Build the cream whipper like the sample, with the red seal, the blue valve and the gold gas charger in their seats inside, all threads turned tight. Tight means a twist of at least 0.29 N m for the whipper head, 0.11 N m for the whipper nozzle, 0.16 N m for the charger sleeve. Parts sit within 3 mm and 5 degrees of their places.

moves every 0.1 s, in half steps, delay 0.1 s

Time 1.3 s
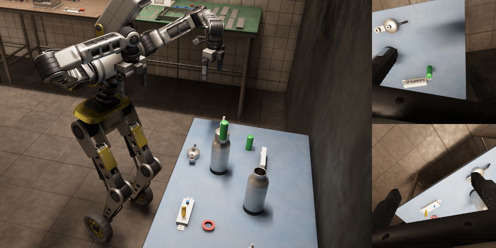C535 R451672544500600500558500581110e392629504 L532681601500600500558500581110e518637671

hold
R502500512506504500500 L492500490495496504500
R507498532516508497500 L483498474486490509500
R515492567536520494500 L462490445472478522500
R521482605558532495497e504508494 L441478415458464538500
R526464624571542499500e507508496 L431460397452452550500
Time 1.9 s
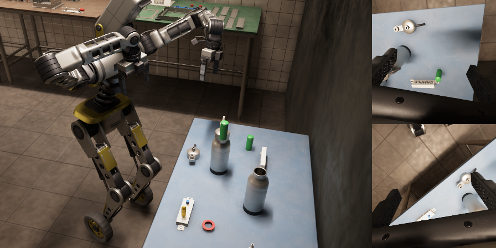C535 R454670557505597525569479570107e393630503 L524679590486597480543525587110e519639671

R530444629578548505500e506510494 L429442393451446559496
R532422622585552513500e506514494 L436422395453444567500
R534404611588554522500e506514494 L447406402458442576500
R538392591589554531500e506514492 L461394412463444583500
R543386570587552538497e504510494 L476386424466446586500
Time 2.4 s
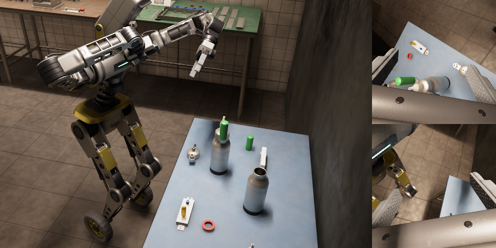C535 R463649588519557580593463504107e395632502 L508658563458560431468561573106e521643670

R548384547586550542500e502510495 L494386434472448590500
R553386524587548548500 L511386445475452593497
R558394501586546553500 L529390456478456594500
R562404483585544555497 L543400466482458595496e499496503
R565418467583540558500 L557410476483460597500e497492503
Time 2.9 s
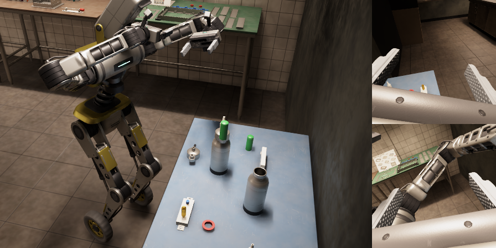C535 R477620593546503589586525455101e396635501 L513629549467507406407514534102e522644670

R567432454582538559500 L567420485483464599500e497492503
R566452441580536561500 L578438492483466599500
R566470433580534561500 L584452498485468598500
R563492425580534561500 L589470505485470598497
R557510421579534564497 L591486511486470600500
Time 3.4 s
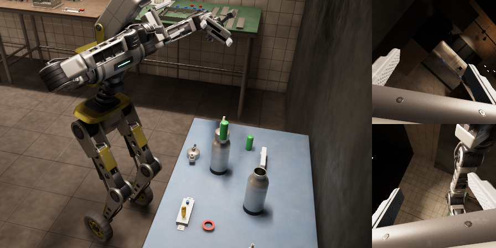C535 R495609577578481560538591480101e397636500 L534613548506479402426434510099e520641671

R551530421577534564500 L590506516486470600500
R543548422577536564500 L586518521485470598500
R533568425575538565500 L582538524485470598500
R520584430573538566497 L576554529486468600497
R504598439572540568500 L562570534488466599500
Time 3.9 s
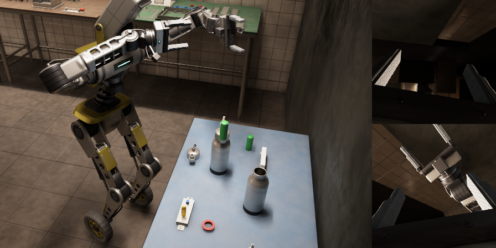C535 R505624556597506523484587546095e397637500 L556620554548493412507401512096e519638672

R488608447568542569500 L549580538489464597500
R468614456565546571500e494488506 L534592543493462596500e496494501
R450620464561548574500e492486507 L518600547495458597500e496494499
R428618474556550576500e494488506 L497604552497454596500e497496499
R409612483548550577497e495492504 L480610558500452593497e500498500
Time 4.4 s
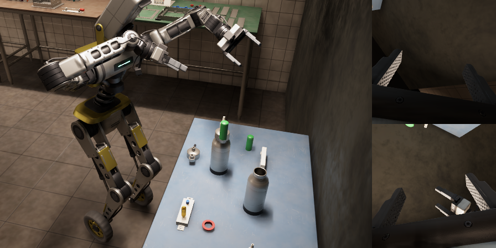C535 R494654545579561502476527593095e395635501 L563645566563541434574443535096e518637672

R393598490539550577500e495490504 L461608566506450591500e498498501
R379586497531548578500e496490506 L443602573514448590500e498498501
R370566498522544577500e494488506 L426590579521448586500e497496499
R368546497513542576500e494486506 L412576583527446579500e497494499
R389526496506532561500e496488506 L405558588533448571500e496492499
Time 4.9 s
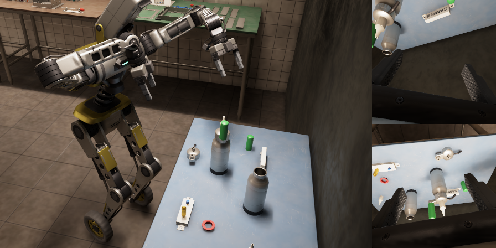C535 R462675544521598500514497599092e393633502 L547671586534589469571498571093e518637673

R423512497502520542500 L404540590539454565497e496492499
R459504497500510523500 L419522577536464549500e496494501
R485500499499504511500 L444508553526476533500e497494499
L472502531515488518500
L491502511506496506500
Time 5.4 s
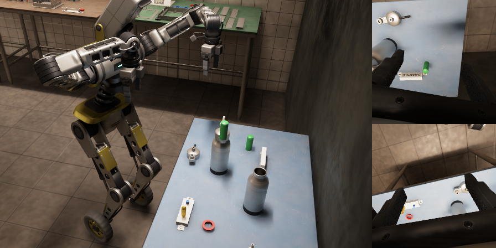C535 R451676543500600500525500597092e392631502 L529676602501600498547501588090e517635673

hold
L499500498
hold
B496500495
B486500483
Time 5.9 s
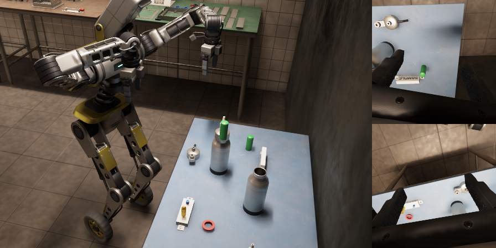C535 R451677543500600500525500597092e391631503 L529677603500600500547500588090e517635673

B473501467
R494498500 B460502452
L496498499 B450503440
B444503433
B442503430
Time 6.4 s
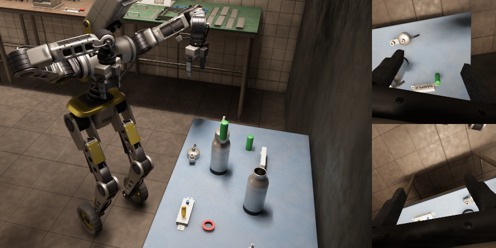C535 R419676551500600500542500591092e354631523 L507677595500600500563500578090e508635666

B444503432
B449503438
B457503448
B468502461
B482501477
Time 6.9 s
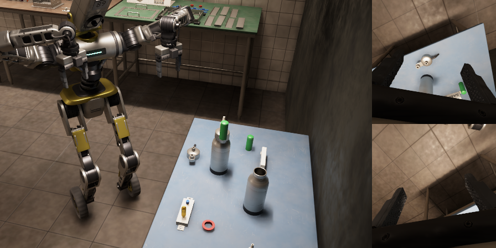C535 R386676569500600500560500580092e316631554 L480676593500600500578500563090e497635662

L504502499 B496500490
R505502496 L506502498 B507500490
B515500479
B522499464
R497500499 L497500497 B529498451
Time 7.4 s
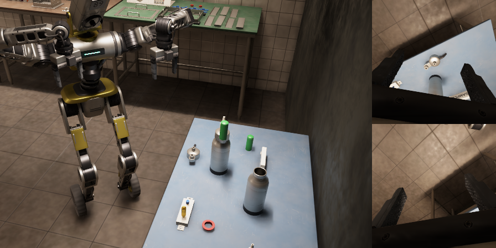C535 R383676566500600500565500576092e312631556 L479676585500600500581500558090e498635655

B535498441
B540498433
B544497427
L499500498 B545497424
R497502499 B545497425
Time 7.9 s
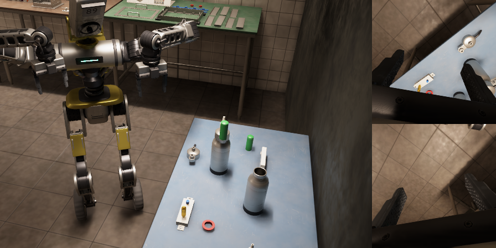C535 R367676546500600500583500556092e296631555 L465676539500600500594500535090e503635599

B544497427
B541497431
B537497438
B531498448
B524499460
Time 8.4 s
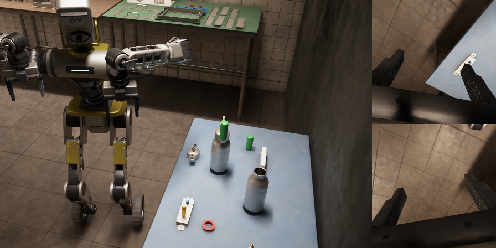C535 R349677532500600500594500534092e283632559 L442676501500600500599500511090e494635550

B516500473
R503498501 L503500503 B508500486
B503500498
B503500508
B507500516
